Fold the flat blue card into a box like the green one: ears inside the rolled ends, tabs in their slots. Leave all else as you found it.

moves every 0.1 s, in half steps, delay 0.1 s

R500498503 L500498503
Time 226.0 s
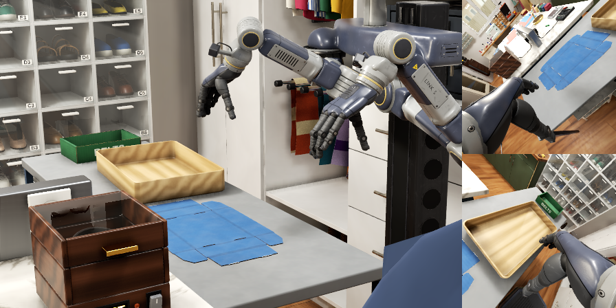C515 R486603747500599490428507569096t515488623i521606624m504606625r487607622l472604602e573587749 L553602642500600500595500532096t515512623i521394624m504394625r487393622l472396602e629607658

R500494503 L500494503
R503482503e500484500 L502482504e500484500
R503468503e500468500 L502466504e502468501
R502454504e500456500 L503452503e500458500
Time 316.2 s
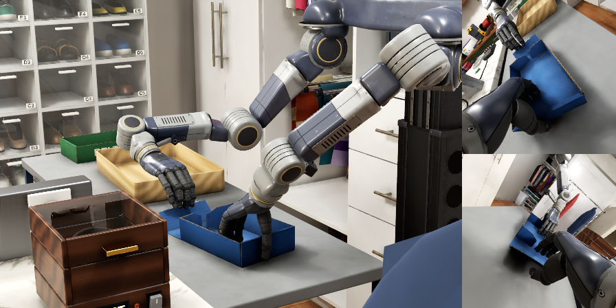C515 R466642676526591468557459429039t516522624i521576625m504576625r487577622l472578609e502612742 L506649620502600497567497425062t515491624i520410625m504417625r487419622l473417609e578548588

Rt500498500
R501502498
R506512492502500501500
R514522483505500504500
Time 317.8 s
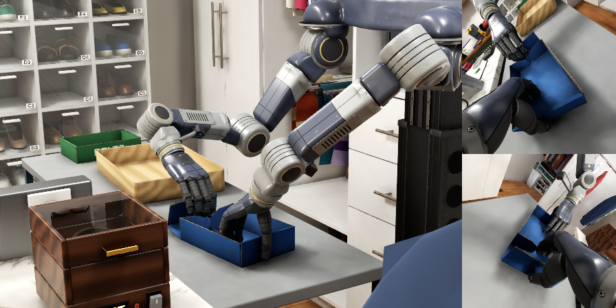C515 R477641663509599487561484423047t515514624i521575625m504576625r487575622l472577609e506616737 L506649620502600497567497425062t515491624i520410625m504418625r487419622l473417609e578548588

R519472474483498486500t500502500i500502500m500501500r500504500l500504500e501498496
R520476475477500481500t500499500i500503500m500501500r500504500l500504500
R519486474475500480500
R519494474475500480500l501499500
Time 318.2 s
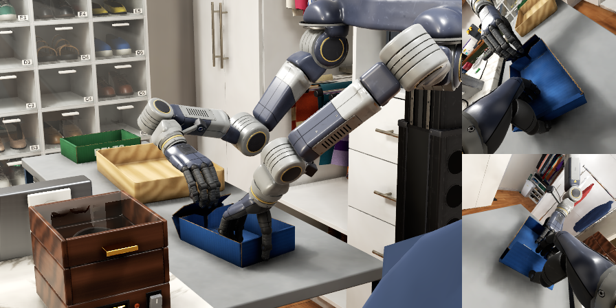C515 R481634657518595477559470425044t515516624i521574625m504575625r487575622l472577609e506615735 L506648620502600497567496426062t515491624i520411625m504418625r487419622l473417609e578548588

R519504477478500482500t500509499i500497500m500498500
R517510480483500486500t500515498i500493499m500496499
R510508488489500491500t501519496i500489498m500494498
R501502498t500494501i500503500m500501500l500501500
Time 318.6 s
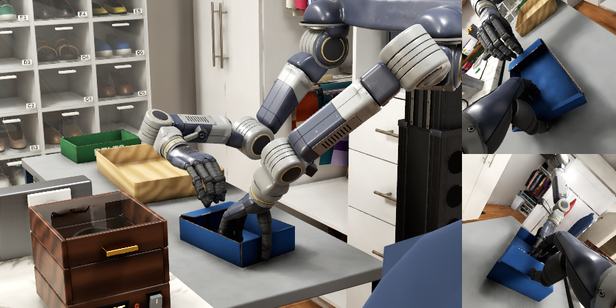C515 R486632652529588463555453431033t515525623i521572625m504573625r487575622l473576609e509617734 L506649620502600497567497426062t515491624i520411625m504417625r487419622l473417609e578548588

R476480522t499485503i500506501
R453462547t499479503i500508501m500505501r500501500
R449472552t499485502i500503501l500501500
R456490544t500493500i500502500r500501500l500501500
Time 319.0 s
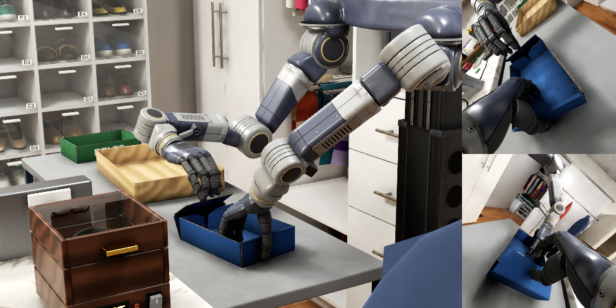C515 R481628656531587461554450432041t515518625i521574625m504574625r487575622l473577609e507616735 L506649620502600498567497425062t515491624i520410625m504417625r487419622l473417609e578548588

R460498539t500502499i500501500l500501500
R458500541t500505499
R448512550t500505499
R440526559t500503500
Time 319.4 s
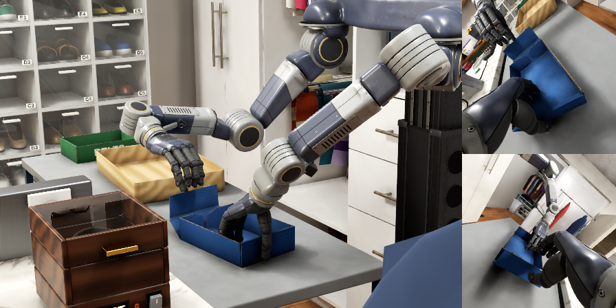C515 R472626666531587461554450432046t515515624i521576625m504576625r487576622l473578609e502612738 L506649620502600498567497425062t515491624i520410625m504417625r487419622l473417609e578548588

R451548553
R468562536
R486544517
R496514505
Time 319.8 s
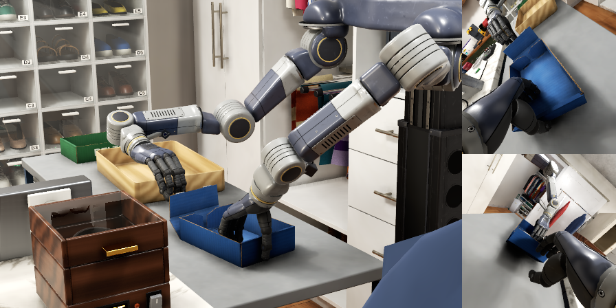C515 R461636676531586461554450432043t515518624i521576625m504576625r487576622l473578609e497606740 L506649620502600497567497425062t515491624i520410625m504418625r487419622l473417609e578548588

Lt500497500
R500500500
R503502497498500499500
R513504482495500496500
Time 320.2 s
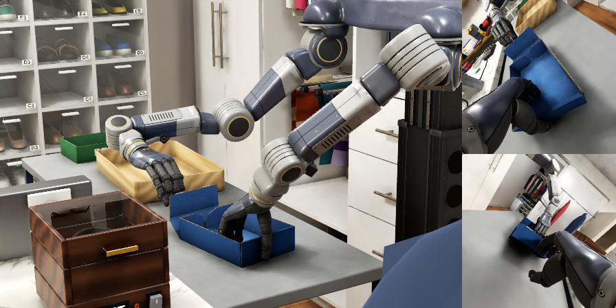C515 R461638677531587461554450432043t515518624i521576625m504576625r487576622l473578609e497606740 L506649620502600497567497425062t515491624i520410625m504417625r487419622l473417609e578548588

R525504466491498492500
R533500457486498488500
R538496451482500485500
R539496450482500485500
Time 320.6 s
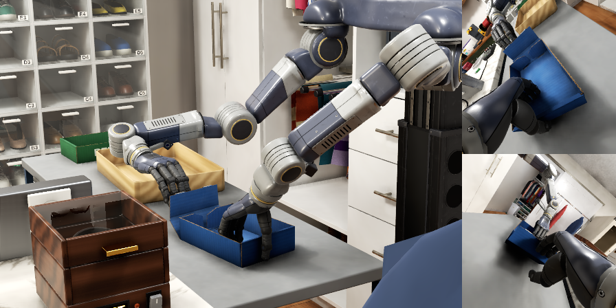C515 R466638671536582456552443436043t515518624i521576625m504576625r487576622l473578609e499608737 L506649620502600497567497425062t515491624i520411625m504418625r487419622l473417609e578548588

R539498450485500487500
R536500457e518516491
R529500465502500501500
R520500475508500506500
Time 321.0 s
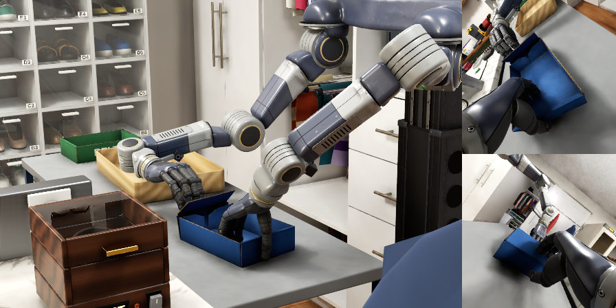C515 R474637660543573447546432443043t515518624i521576625m504576625r487576622l473578609e504612733 L506649620502600498567497425062t515491624i520410625m504417625r487419622l473417609e578548588

R514500483512500510500
R512500486514500512500m500501501
R512500486515500513500
R510502488517500514500
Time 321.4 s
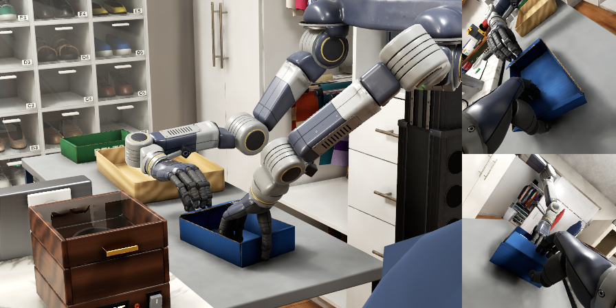C515 R478637655538580454550440438043t515518624i521576625m504576625r487576622l473578609e506614733 L506649620502600497567497425062t515491624i520410625m504418625r487419622l473417609e578548588

R509506489520500517500t500499500i500501500m500501500r500501500l500501500
R508506491520500517500
R508506491520500517500t500500501m501500500r500499500l500498500
R506512492523500519500t500507500i500497500m500498500r500498500l500498500
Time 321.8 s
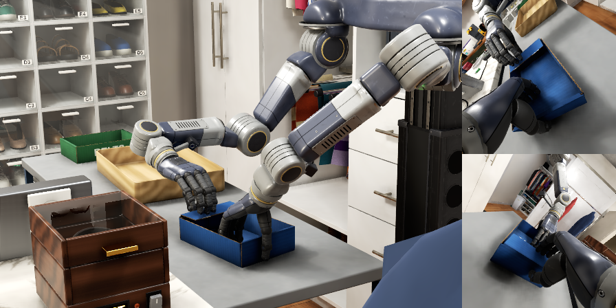C515 R480638653527590466557456430044t515517624i521576625m504577625r487577622l473579609e506614733 L506649620502600497567497425062t515491624i520410625m504417625r487419622l473417609e578548588

R505516494526500522500t501516497i500492499m500495499r500495500l500496500
R504518495526500522500t501516497i500492499r500495500l500496500
R503518497525500520500t501508498m500495499r500496500l500496500
R504520495522500518500t500507499r500496500l500495500
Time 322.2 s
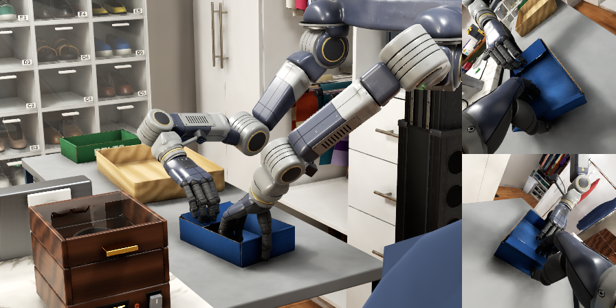C515 R480641653512598484562480424032t515525623i521571624m504573625r487572622l473575609e506613731 L506649620502600497567497425062t515491624i520411625m504418625r487419622l473417609e578548588

R505522494521500515500t500507499i500496500m500497500r500496500l500496500
R504522495518500513500t500509498i500497500m500497500l500497500
R503520497512500510500t501511498i500496500m500497500r500497500l500498500
R501514498508500506500t501513497i500496499m500497499r500497500l500497500
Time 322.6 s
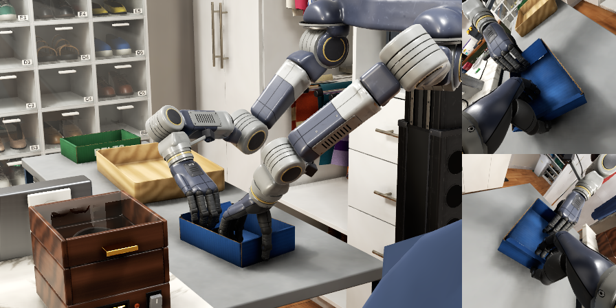C515 R480645653500600500563500422026t515527623i521567624m504569624r487568622l472570609e505612729 L506649620502600497567497426062t515491624i520411625m504418625r487419622l473417609e578548588

R502508501t501514497i500496500m500497500
R500506503497498497500t501514497i500496500m500497500r500498500l500497500
R499504502491498492500t501514496i500495499m500497500r500498500
R497504503489500488500t502515496i500493498m500496499r500497500l500497500
